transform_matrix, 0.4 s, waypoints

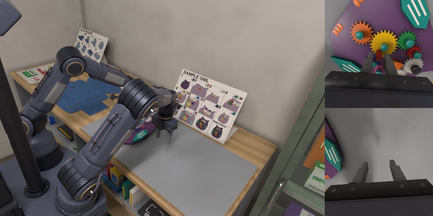R 482 -201 112, -1 -1 -100, 9 -100 1, 51. L 497 57 73, 0 0 -100, 74 67 0, 25. Base. Camera -141 -694 799, 65 53 -55, 67 -74 7
right matrix: 0.996 0.088 -0.007 0.482 0.088 -0.996 -0.010 -0.201 -0.008 0.009 -1.000 0.112; gripper: 0.051
left matrix: -0.672 0.740 0.002 0.497 0.740 0.672 -0.002 0.057 -0.003 0.000 -1.000 0.073; gripper: 0.025
base: 0.000 0.000 0.000

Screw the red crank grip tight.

right matrix: 0.996 0.088 -0.007 0.481 0.088 -0.996 -0.010 -0.201 -0.007 0.009 -1.000 0.111
left matrix: -0.817 0.577 0.002 0.497 0.577 0.817 0.000 0.057 -0.001 0.001 -1.000 0.072; gripper: 0.000
base: 0.000 0.000 0.001
